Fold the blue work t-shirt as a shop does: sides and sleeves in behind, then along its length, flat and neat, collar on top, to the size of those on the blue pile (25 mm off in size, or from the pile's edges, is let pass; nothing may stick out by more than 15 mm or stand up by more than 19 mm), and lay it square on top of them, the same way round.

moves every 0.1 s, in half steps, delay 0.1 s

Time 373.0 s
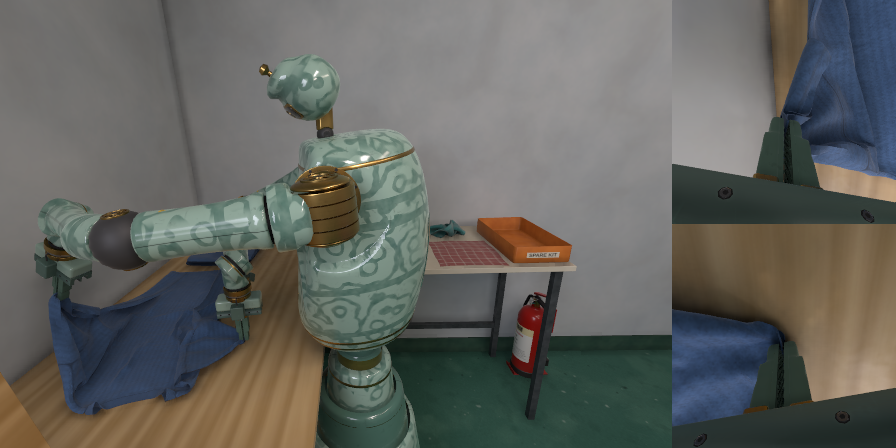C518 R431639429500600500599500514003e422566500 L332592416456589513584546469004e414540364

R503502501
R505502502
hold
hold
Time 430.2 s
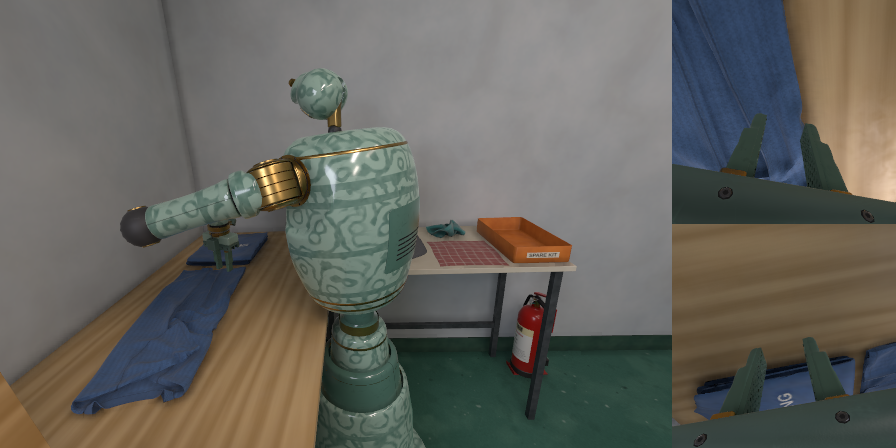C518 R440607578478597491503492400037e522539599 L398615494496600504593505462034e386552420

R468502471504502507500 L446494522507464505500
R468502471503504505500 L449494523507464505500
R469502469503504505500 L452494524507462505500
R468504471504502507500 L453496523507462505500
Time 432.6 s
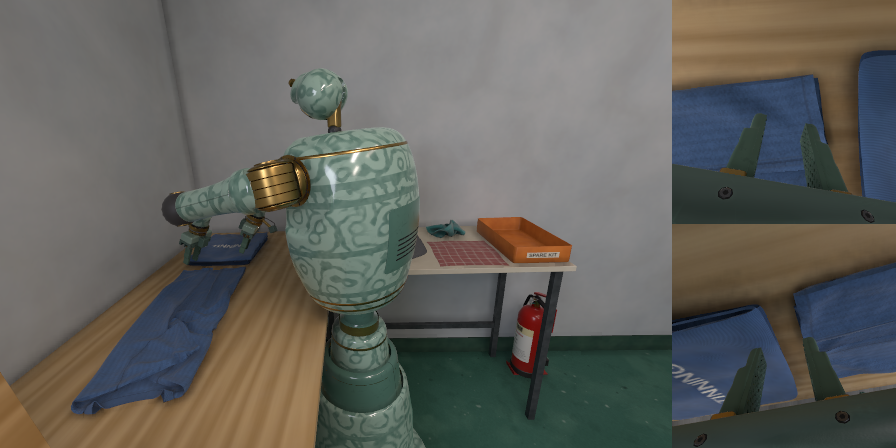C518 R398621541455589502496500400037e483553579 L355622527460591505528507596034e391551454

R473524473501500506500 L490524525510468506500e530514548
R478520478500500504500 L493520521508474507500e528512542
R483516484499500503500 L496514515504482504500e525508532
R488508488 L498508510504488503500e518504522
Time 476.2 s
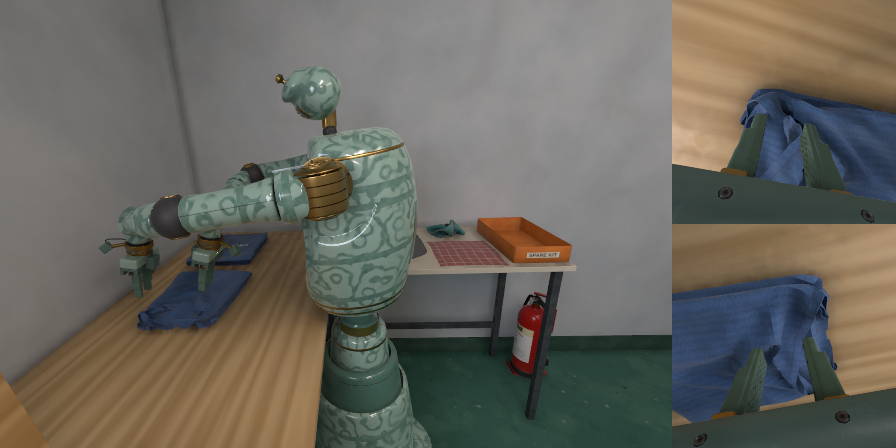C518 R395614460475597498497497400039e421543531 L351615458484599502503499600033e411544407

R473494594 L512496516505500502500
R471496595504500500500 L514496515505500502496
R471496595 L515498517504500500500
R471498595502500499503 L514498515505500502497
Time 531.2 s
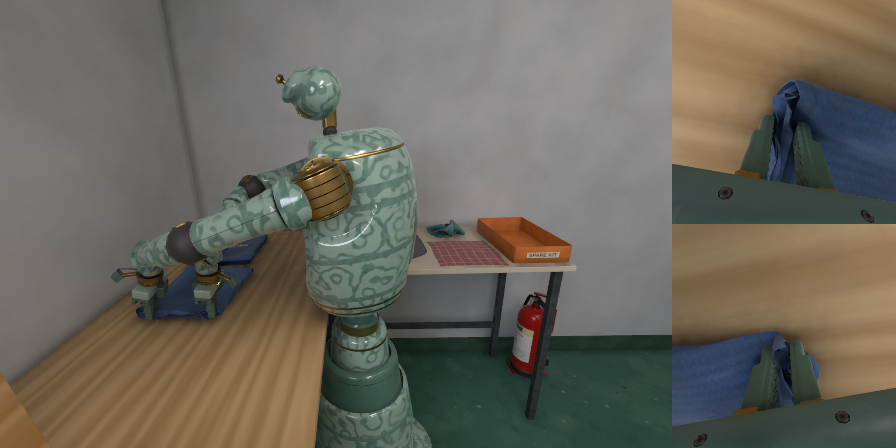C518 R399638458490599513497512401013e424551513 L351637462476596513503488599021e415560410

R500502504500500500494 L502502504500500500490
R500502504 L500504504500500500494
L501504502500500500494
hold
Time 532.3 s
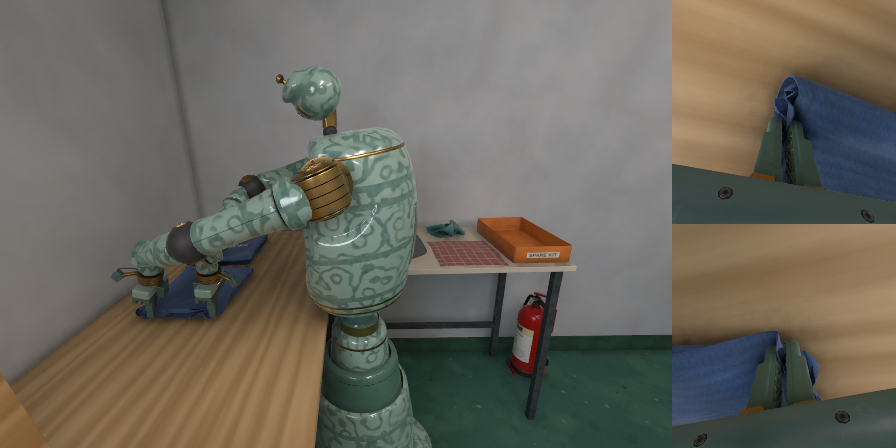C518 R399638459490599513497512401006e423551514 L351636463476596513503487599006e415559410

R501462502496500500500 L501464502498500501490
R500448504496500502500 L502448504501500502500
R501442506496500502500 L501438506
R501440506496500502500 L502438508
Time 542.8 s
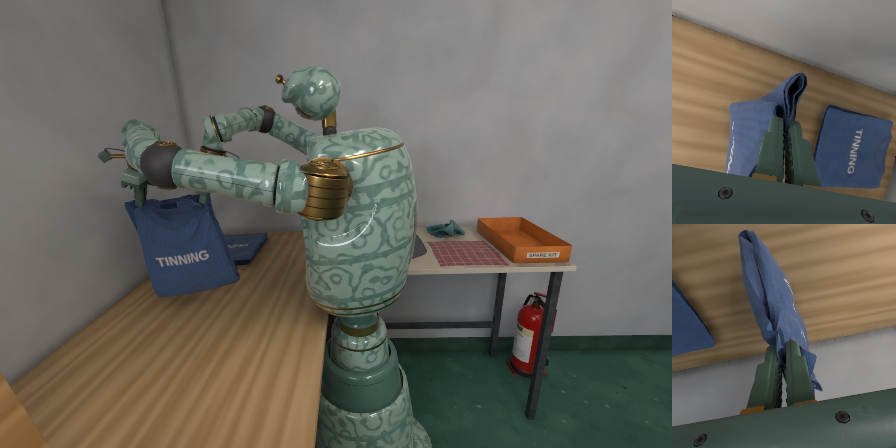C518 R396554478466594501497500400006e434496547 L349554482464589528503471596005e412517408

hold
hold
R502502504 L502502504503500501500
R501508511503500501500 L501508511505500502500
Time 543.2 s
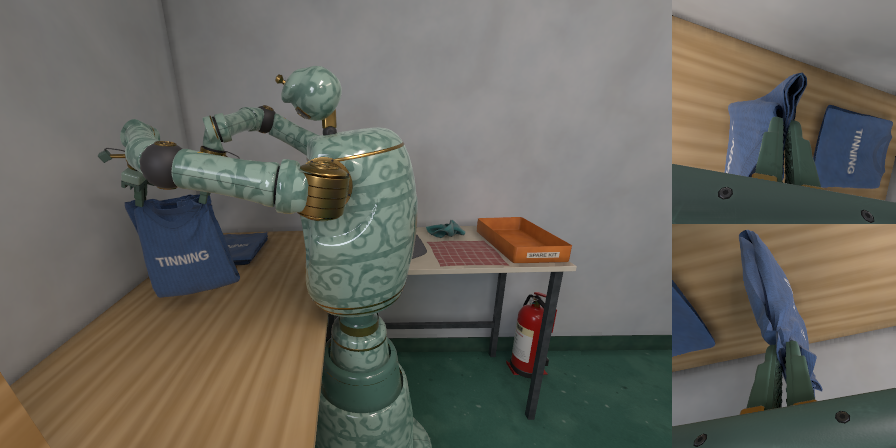C518 R396554478466594501497500400006e434496547 L349554482464589528503471596005e412517408

R500516518504500500500 L501516520509500500500
R502522526504500500500 L500522527513500500500
R502526535504500500500 L499526534516500501500
R502528541507500501500 L500528540521500501500
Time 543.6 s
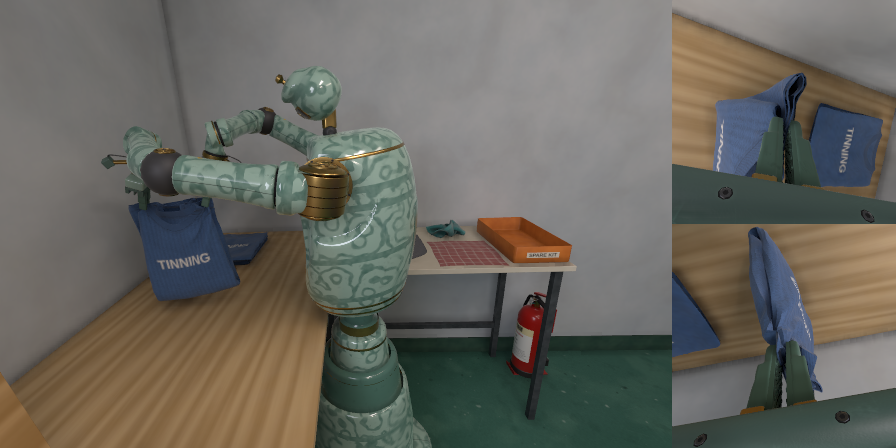C518 R396558482466594503497503400006e434497549 L349558486464586534503464593005e412520408

R502526546507500501500 L502528546522500500500
R502524548506500499500 L502524548522500500500
R502522550506500499500 L500522549522500500500
R502520550 L500522549522500500500
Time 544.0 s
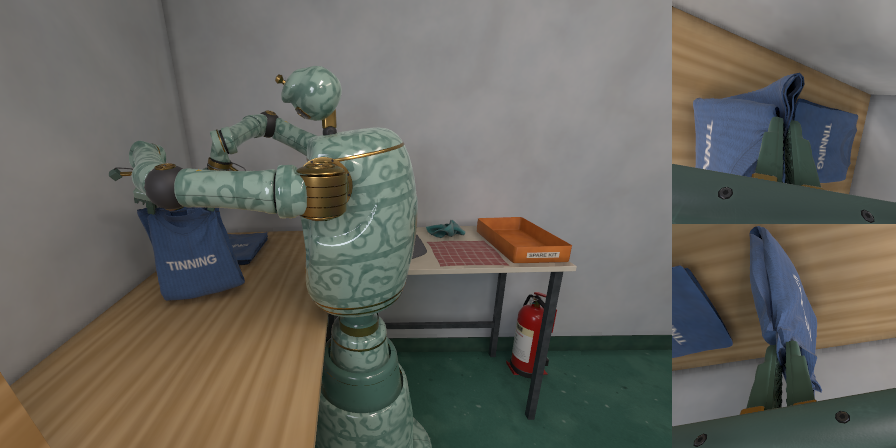C518 R396564492466594508497507400006e435500556 L349563496464581547503450587005e411528410

R502520550504500500500e511522539 L501520551522500500500
R502520550506500499500 L501520551522500500500
R502520550506500499500 L502522550522500500500
R502522550507500501500 L502524548522500500500
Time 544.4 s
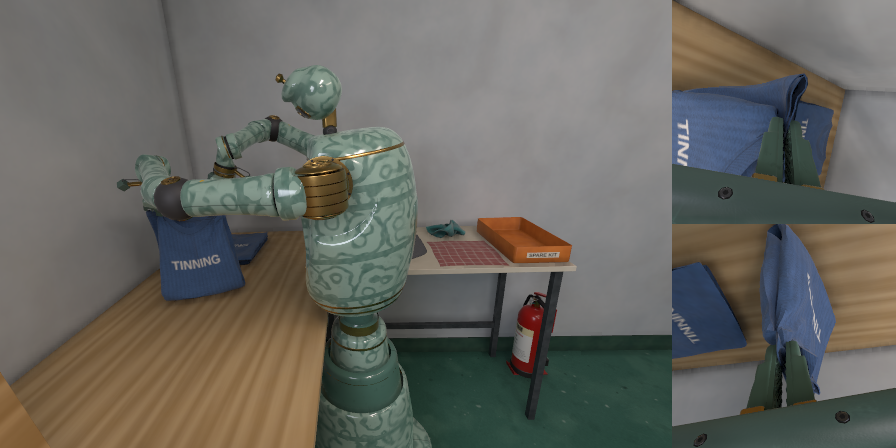C518 R397568503466593511497511401006e437504564 L350568507465573559502437578005e411536415

R502522550507502501500 L500522549523500502500
R502520550506502499500 L502522548521500501500
R502518544506500499500 L502518544519500502500
R502516535 L500516536516500501500
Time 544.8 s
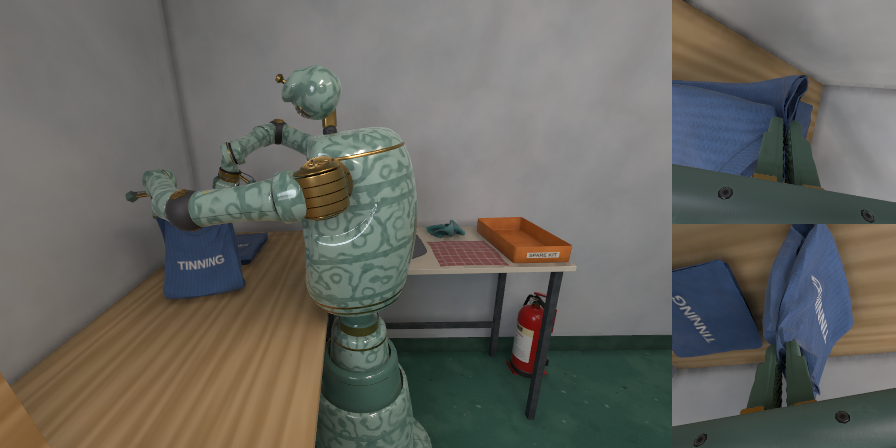C518 R397573513466593515497515401006e440507571 L350573517465563569502426568005e413544420

R501510524504500500500 L501510524513500500500
R502506517 L502506517509500500500
L501502506
hold
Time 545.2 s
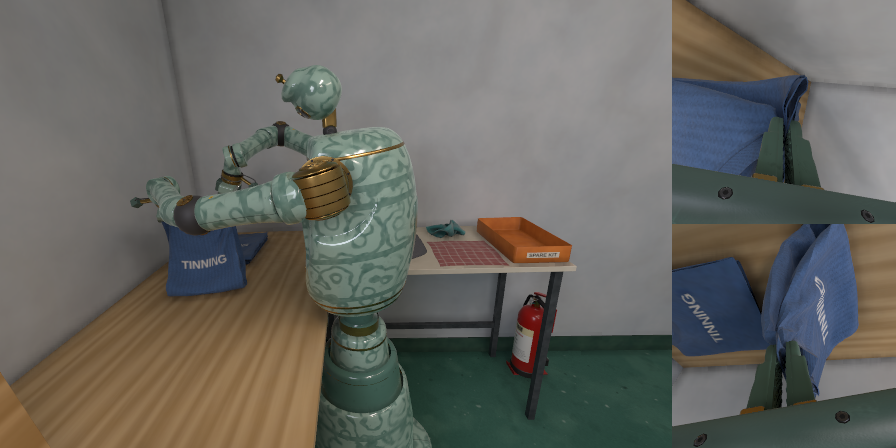C518 R397576518467593517497517402006e442509574 L350575522465557574502421562005e415548424

R502498499
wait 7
R501498497 L501498497 B500500499
R499498494 L498498492502498499500 B500500497
R497498490500498500500 L496498488 B500500495
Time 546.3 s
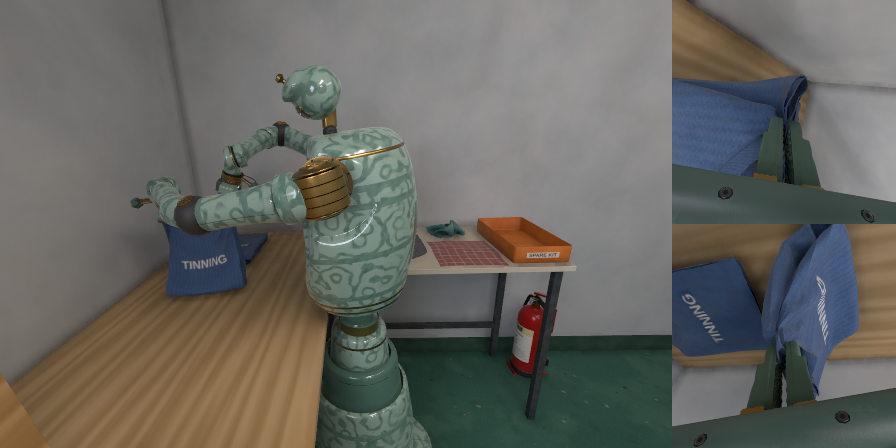C518 R397576518467593517497517402006e442509574 L350575522465557574502421562005e415548424

R495500489500496500500 L495498485500496500500 B500500493
R494500487500496500500 L495498480 B500500492
R495498485500496500500 L494498479501496502500 B500500490
R495498480501496502500 L491500473501496502500 B500500488
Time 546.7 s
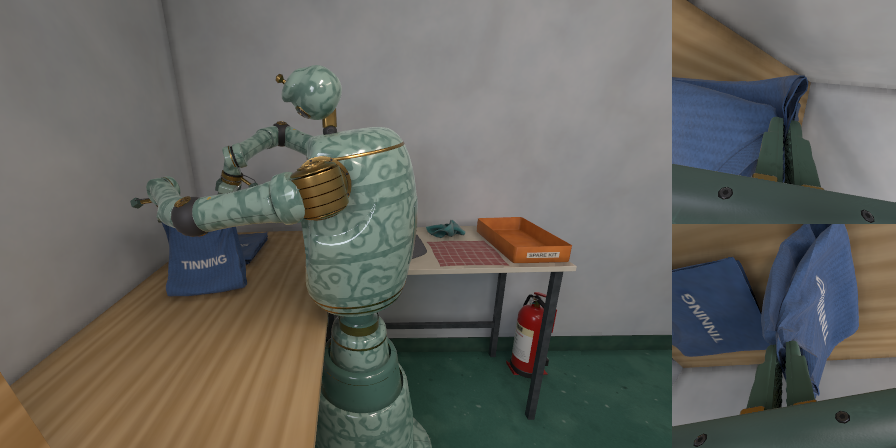C518 R397576518467593517497517402006e443510574 L350575522465557574502421562005e413548423

R492498479501494502500 L492500470500494500500 B500500486
R489498478500494500500 L490498467500494500500 B500500485
R489498474500494500500 L489498465502494499500 B500500484
R489498472500492500500 L487498460502492499500 B500500483
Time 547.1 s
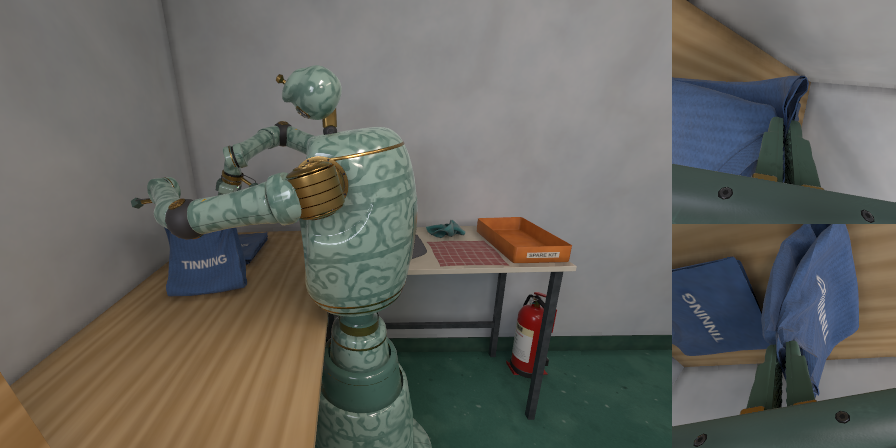C518 R397576518466593518497518402006e445510573 L350575522465557574502421562005e411549421

R488498470500492500500 L488498457500492500500 B500500481
R487498469500492500500 L487498455500492500500 B500500480
R488498466500492500500 L486498453500492500500 B500500479
R487498464500492500500 L484498450500492500500 B500500478
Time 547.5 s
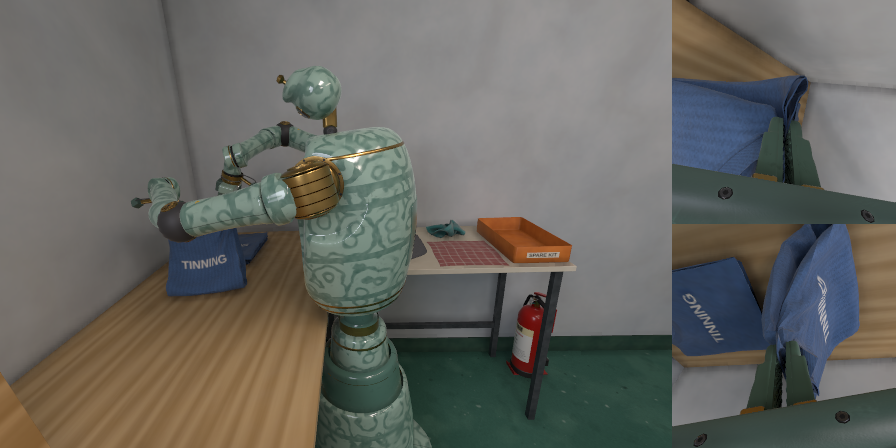C518 R397575518467593518497518402006e447510572 L350575522465557574502421562005e407550419

R484498463499490503500 L486498449500492500500 B500500477
R484500463499490503500 L485498447500490500500 B500500476
R484498463500490500500 L482498446501490502500 B500500475
R485498461500490500500 L482498446503490501500 B500500475
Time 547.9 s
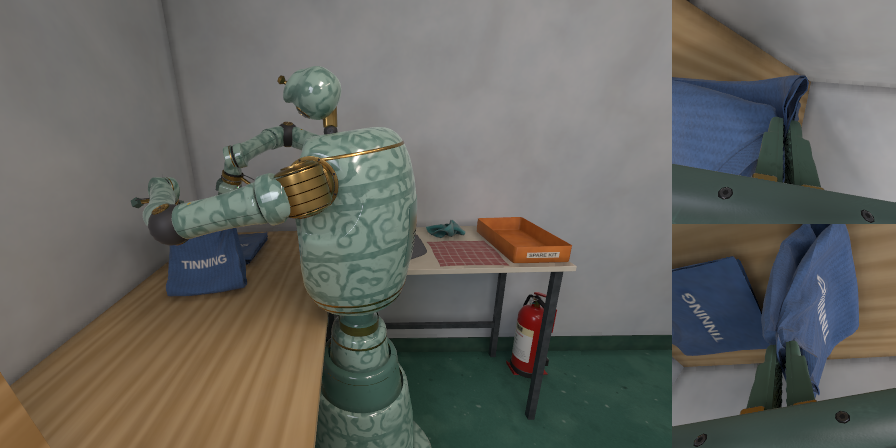C518 R397576518466592517497517402006e450510571 L350575522465557574502421562005e403551417

R483498461500490500500 L483498444502490499500 B500500475
R483500461500490500500 L483498444500490500500 B500500475
R483498461500490500500 L483498444500490500500 B500500474
R484498459500490500500 L482500446500490500500 B500500474
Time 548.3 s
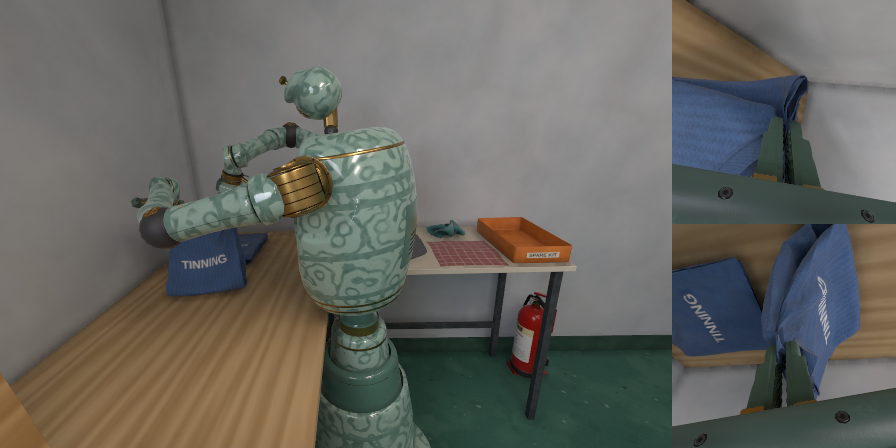C518 R397576518467593518497517402006e453511569 L350575522465557574502421561005e399552415

R484498459500490500500 L482500446500490500500 B500500475
R483498461501490502500 L484498445500490500500 B500500476
R484498463501490502500 L484496445500490500500 B500500476
R486498462500490500500 L483498448500492500500 B500500476
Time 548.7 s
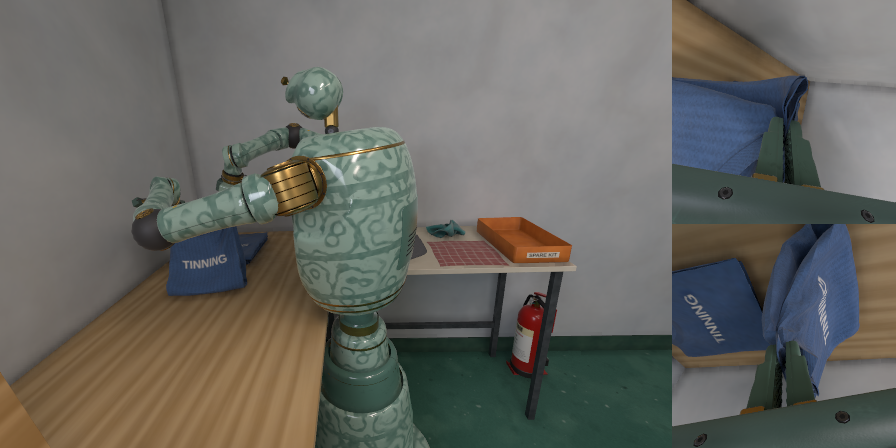C518 R397576519467593518497518402006e456512567 L350575523465557574502421562005e396552414

R484498463498492501500 L484498450500492500500 B500500476
R485498465498492501500e484514481 L484500450500492500500 B500500477
R486500467500492500500 L485498452501492502500 B500500479
R487500469500492500500 L487498455501492502500 B500500480
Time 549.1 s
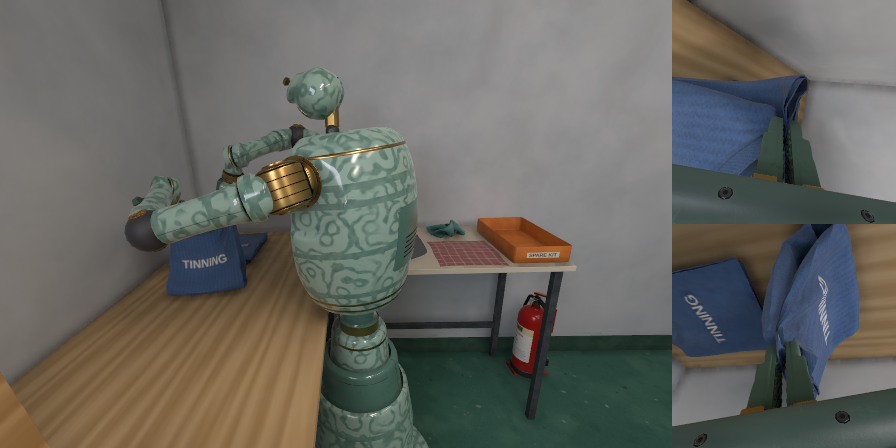C518 R397575519466593517496517402006e460513566 L350575523466557574502421562005e392553413

R488498470501492502500 L486498458502492499500 B500500481
R489498472501492502500 L488498461502492499500 B500500481
R489498474500494500500 L489498465500494500500 B500500483
R490498476500494500500 L490498467500494500500 B500500485
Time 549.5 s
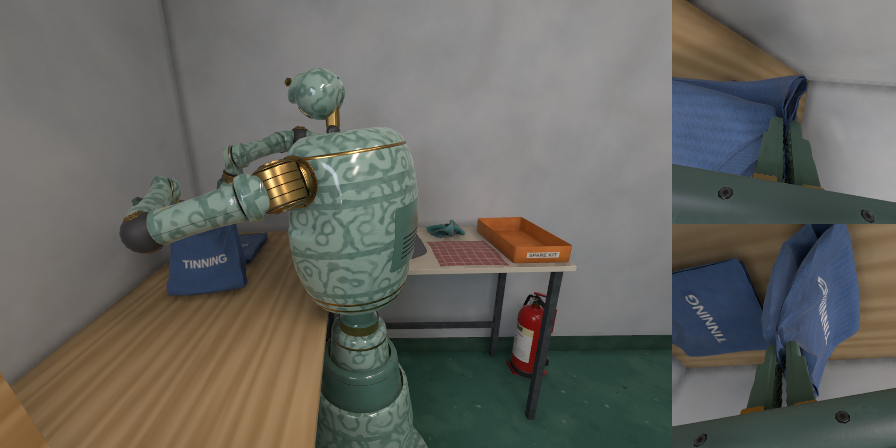C518 R397576519466592518496518402006e462515564 L350575523466557575502421561005e390553412

R492498479500494500500 L489498470500494500500 B500500487
R493500481500494500500 L491498473 B500500488
R494498483 L493498477500496500500 B500500489
R496498487500496500500 L495500480500496500500 B500500491
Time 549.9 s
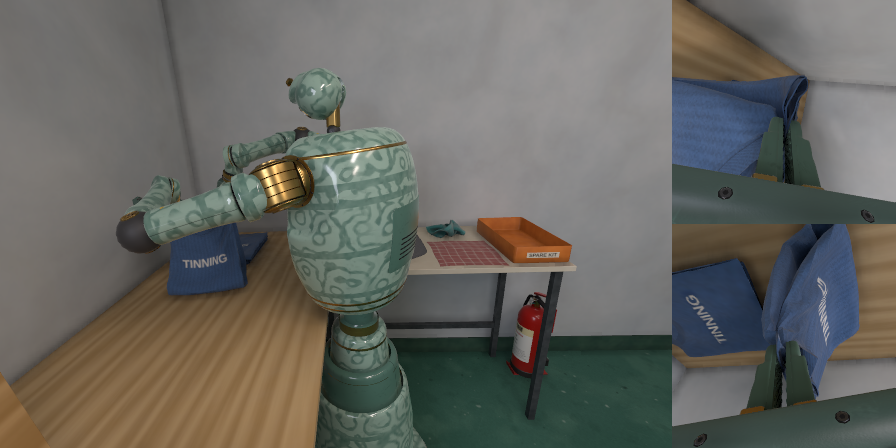C518 R397576519467593518496517402006e464516563 L350575523466557575502421562005e388553412

R496498488 L497498486 B500500493
R498500492 L496498488501498502500 B500500495
R497498495 L498498492 B500500496
hold
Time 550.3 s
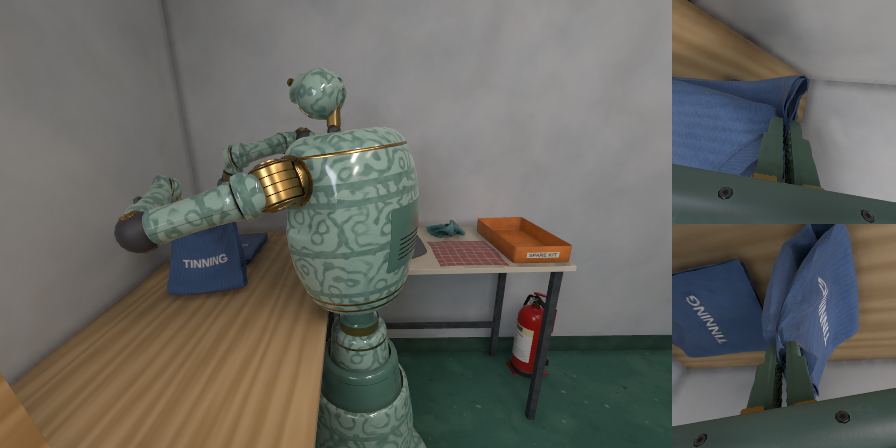C518 R398576519467593518496517402006e465516562 L350575524466557574503421562005e388553412

L500498500
hold
hold
hold
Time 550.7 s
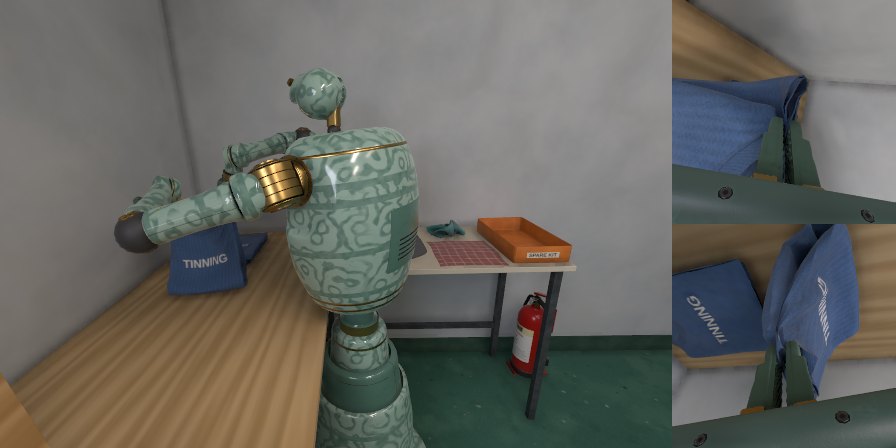C518 R397575519467593518495517402006e465516562 L350575524466557575503421562005e388553412

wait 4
R500502504 L500504504
R498508510503500501500 L498508510
R498516519505498502500 L497514517
R497520526505498502500 L495520525498498501500
R497524535508498503500 L494526534497498499500
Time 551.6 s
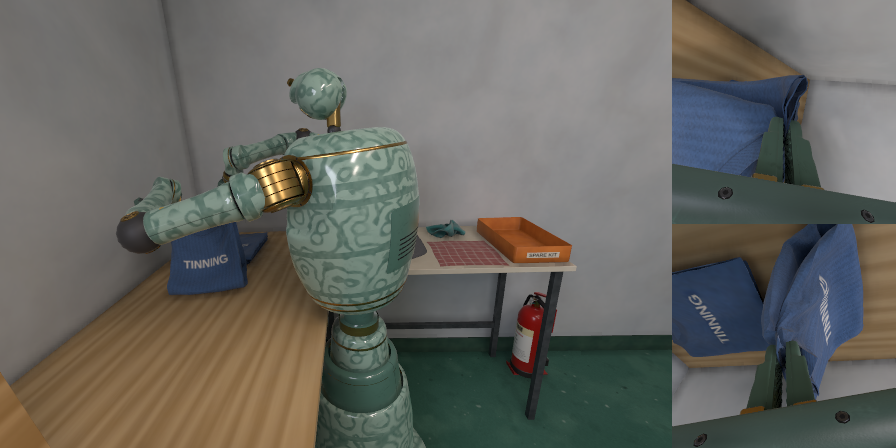C518 R397577521466592519496519402006e465517563 L350577526466557575503421562005e388554414

R496528542508498503500 L494528541497498499500
R495528545510498502500 L494526543498498501500
R496524546511498504500 L495524545498498501500
R496522546512498505500 L496522546
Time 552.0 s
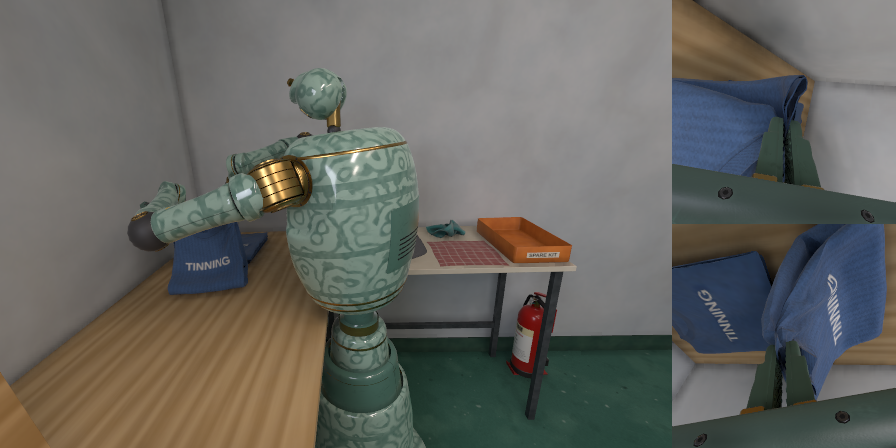C518 R396583530465590524497524403006e467521566 L349583534465559573502423563005e388556423

R497520548510498506500 L497520548
R498518550510498506500 L497520548
R499518552510498506500 L498518550
R501514551512498505500 L499514552
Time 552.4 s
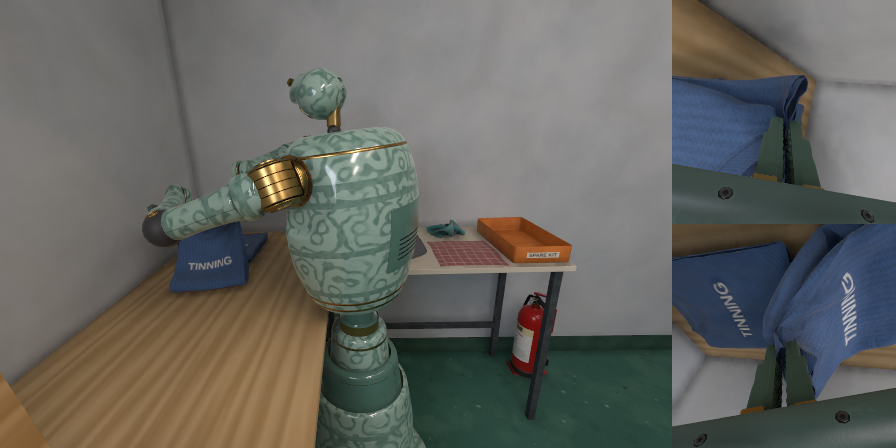C518 R395588540461587530497531405006e470524571 L348587544465559572502423564005e389558434

R501510551512498505500 L501510551
R499508552511498508500 L501506551
R500506554511496508500 L501506551
R502504555511496508500 L502504553503500501500
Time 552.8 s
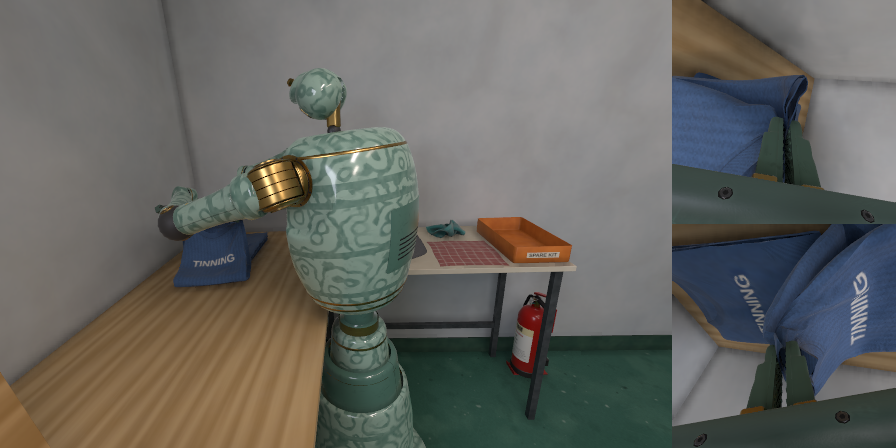C518 R394591550456583536497538408006e473527575 L348590555465559572502423564005e393558446

R503502552509496509500 L502502553504500500500
R502500546509496509500 L501500547
R501500538508498507500 L503500537504498500500
R501500529506498504500 L502498526
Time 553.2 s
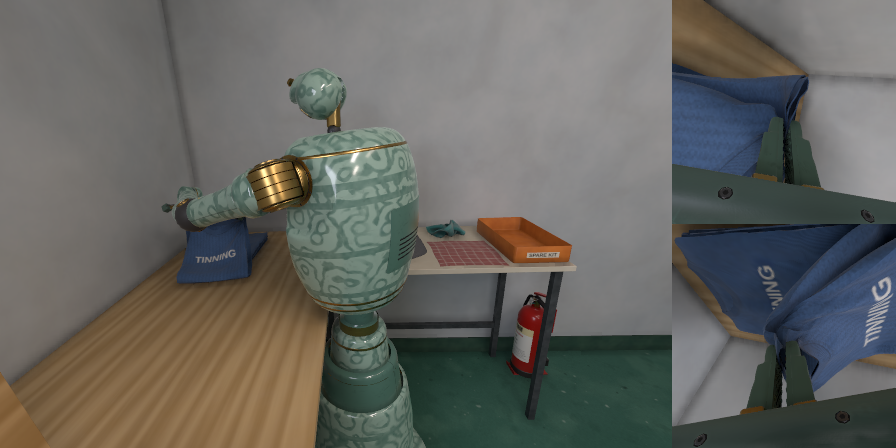C518 R395592561450577539498544410006e479529581 L348591566465558573502422563005e398557459

R500498518504498503500 L500498518
R502496508 L500498509501500502500
L502498504
R502498499
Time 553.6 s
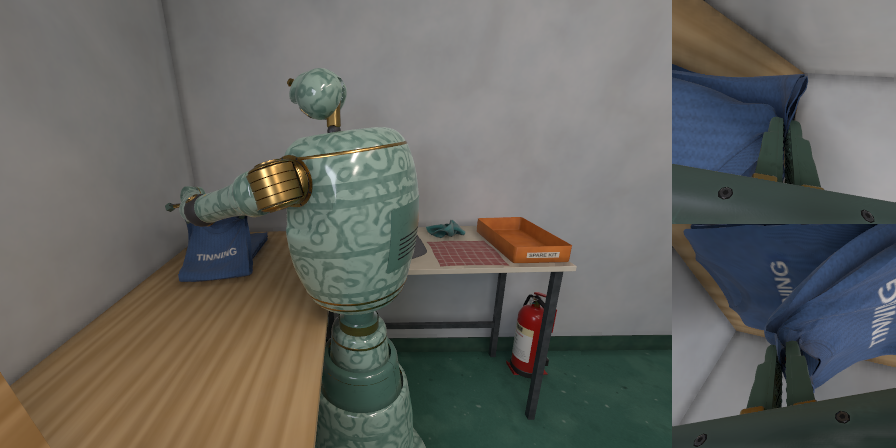C518 R395592566448575541498546411006e481530582 L348591570465557574502421562005e401555464

hold
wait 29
L499498498
R498498496 L497498495 B500500499
R495498494 L495498489 B500500496
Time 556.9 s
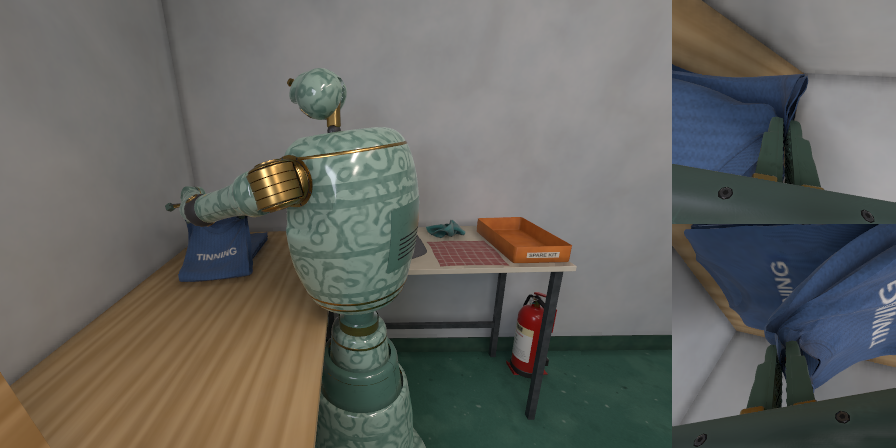C518 R395592566448575541498547412006e481530583 L348591570464557574502421562005e401556464

R492498488503498501500 L493498486500498500500 B500500493
R490498485503496501500 L490498480500496500500 B500500491
R487498482500494500500 L485498474500494500500 B500500489
R482498478500494500500 L481498467502494499500 B500500487
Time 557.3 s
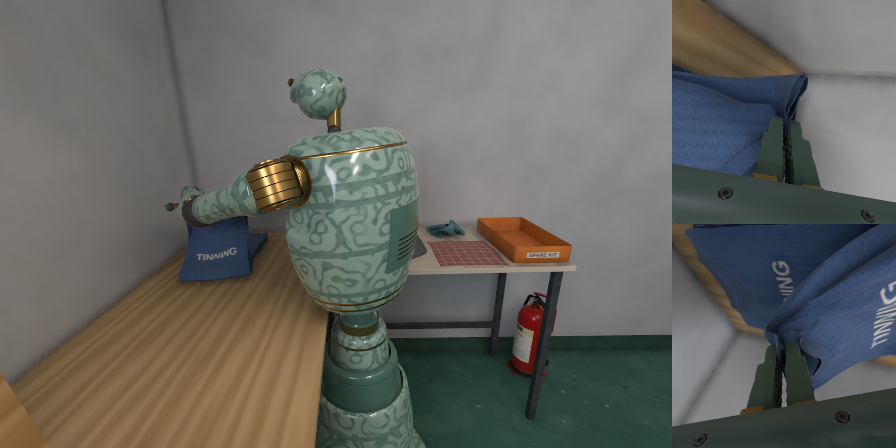C518 R395592566448575542497547412006e481530582 L348591570464557574502422562005e399556463

R480498474500494500500 L480498463502494499500 B501500485
R478500469500494500500 L478498460500494500500 B501500483
R475500468500492500500 L474500457501492502500 B500500481
R473498464500492500500 L472500452501492502500 B500500480
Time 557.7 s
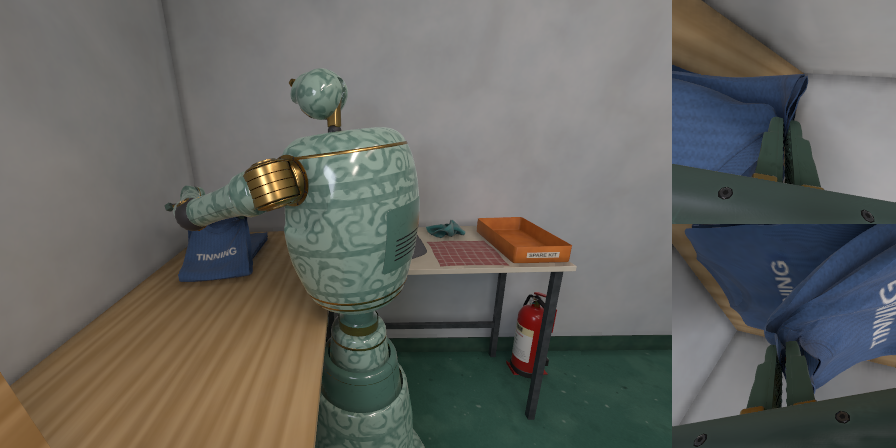C518 R394592566449575542497547412006e482531580 L348591570465557574502421562005e395557461

R472496462501492502500e475498477 L470496448500492500500 B500500478
R469498460501490502500e474498475 L469496446500490500500 B501500477
R468498462500490500500 L468500444500490500500 B501499476
R469498460500490500500 L467498443502490499500 B501499476
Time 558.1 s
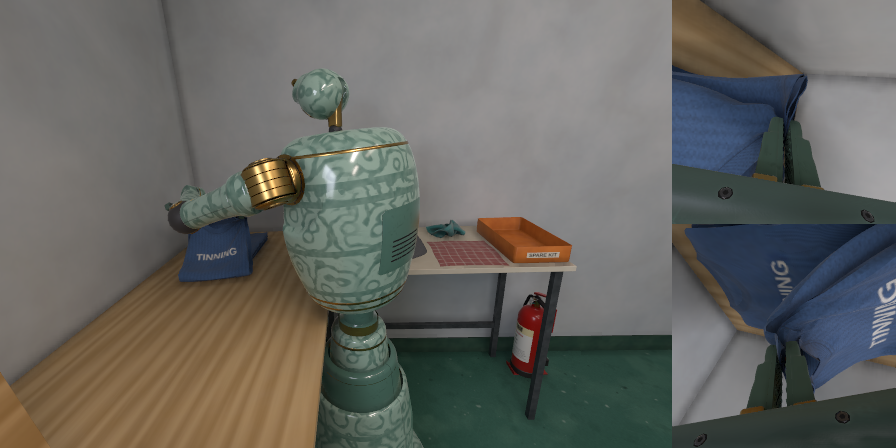C518 R394592565448575542497547412006e484531577 L348591570464557574502421562005e391559460

R468498458500490500500 L467498443500490500500e480500450 B500500475
R468498458501490502500 L467498443501490502500e480498450 B500500475
R468498458501490502500 L466498441501490502500 B500500476
R469498460500490500500 L468498444500490500500 B501500477
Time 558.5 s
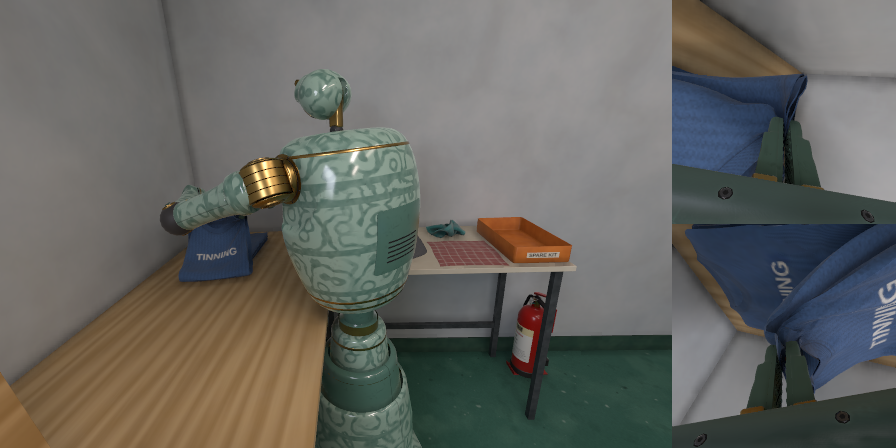C518 R394592565448575542497547412006e486533573 L348591570464557574502421562005e386559458

R470498461500490500500 L469498446500492500500 B501500477
R471498463500490500500 L470498448502492499500 B500500477
R473498464500492500500 L472500452502492499500 B500500479
R476498465501492502500 L475496454500492500500 B500500480
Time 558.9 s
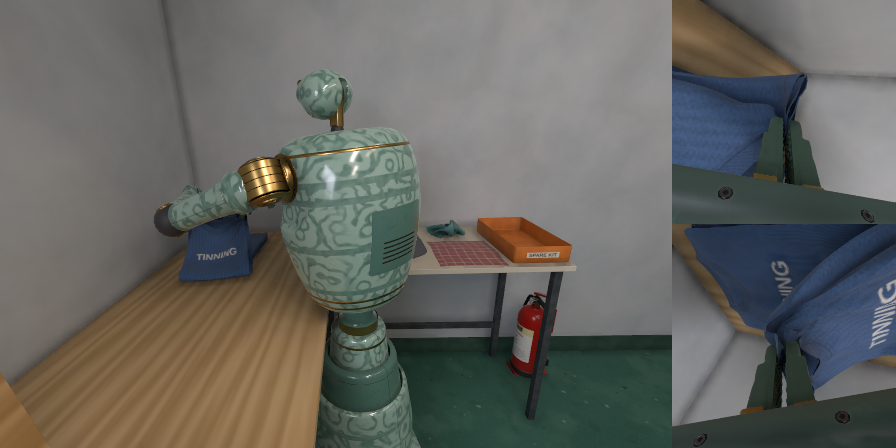C518 R394592566448575541498547412006e488534570 L348591570465557574502421561005e382560457

R476498469501492502500 L475496459500492500500 B501500482
R479500475500494500500e484498481 L478500464500494500500 B500500484
R482498478500496500500 L481500467501494502500 B500500486
R485498478500496500500 L486498471 B500500488
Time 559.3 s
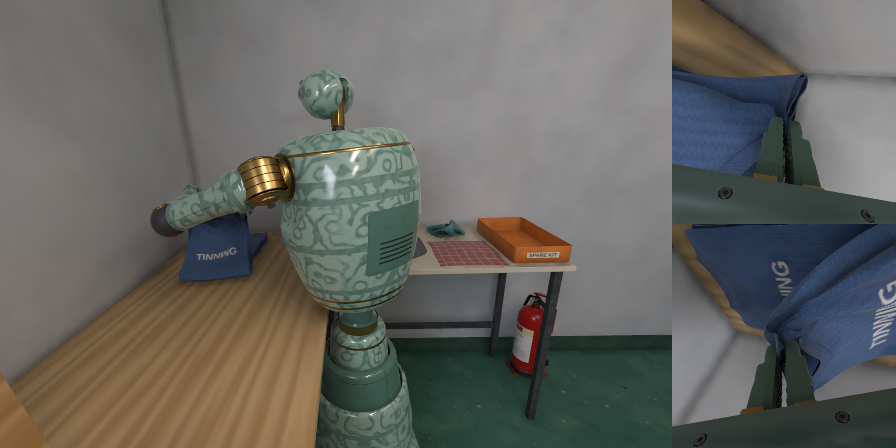C518 R394592566448575541497547412006e490535566 L348592570465557574502421562005e380560457

R489498483500496500500 L488496477500496500500 B501500490
R492498488500496500500 L490498485 B500500493
R495498494 L494498492500498500500 B500500495
L497498495
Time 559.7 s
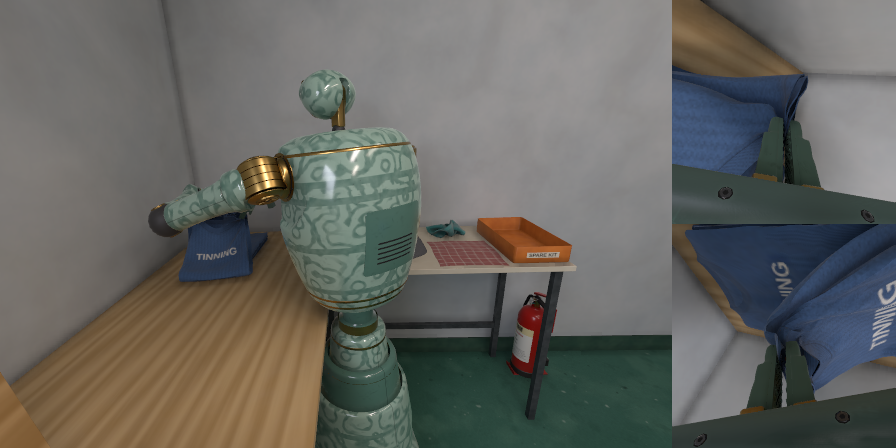C518 R394592566449575541498547412006e490535565 L348591570465557574502422562005e379560457

hold
hold
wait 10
R500498500 L502498504
R501498502 L501498511500500500500
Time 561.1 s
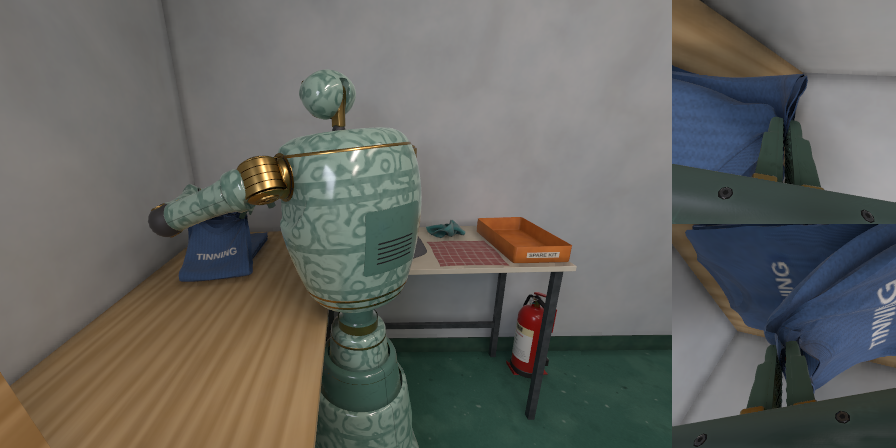C518 R394592566448575541497547412006e491535564 L348591570465557574502421562005e379560457

R500500504498500501500 L502498521497500499500
R500500509496500500500 L502500530
R498500514496500500500 L503500537497502499500
R500498518496500502500 L502498539497502499500
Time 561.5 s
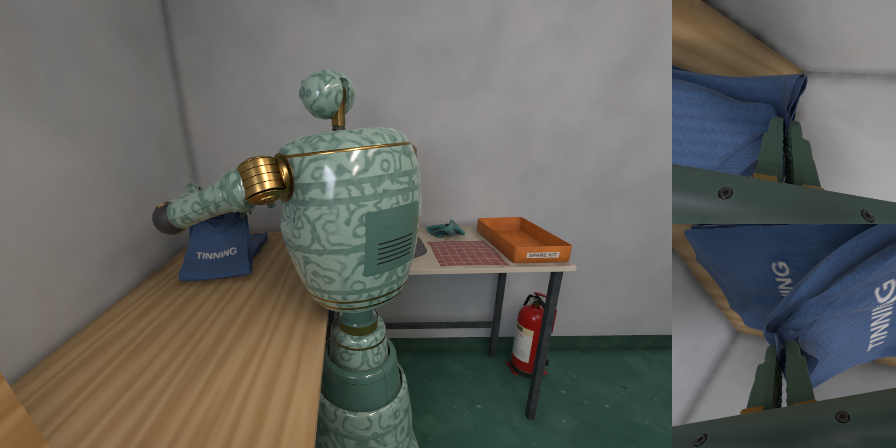C518 R394592567448576540497545411006e491535565 L348591574465559573502422563005e380559461

R500498522 L501498542
R501498529498500501500 L502498544500500500500
R502500535 L504500545
R501500538 L503498543502502499500
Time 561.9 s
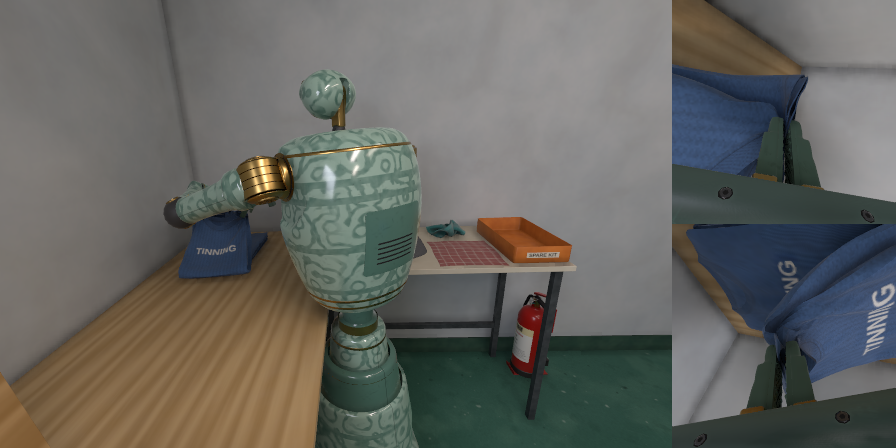C518 R394592572448576539497544410006e492536566 L348592583467560573502423564005e383558471

R501498538498500501500 L501500538
R502498535 L501498533
R503498528 L501498524
R503498519500500500500 L503498514
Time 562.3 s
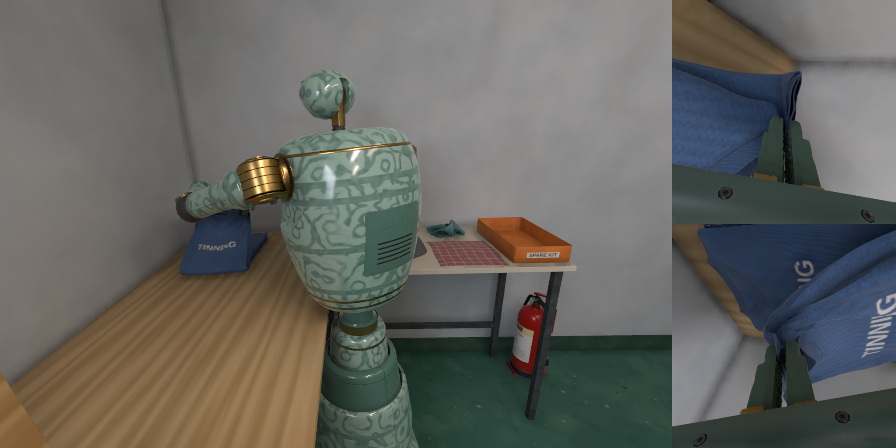C518 R394592579448577538497542409006e493537567 L349592591468560573502423564005e387557481

L501496506
R501498502
hold
hold
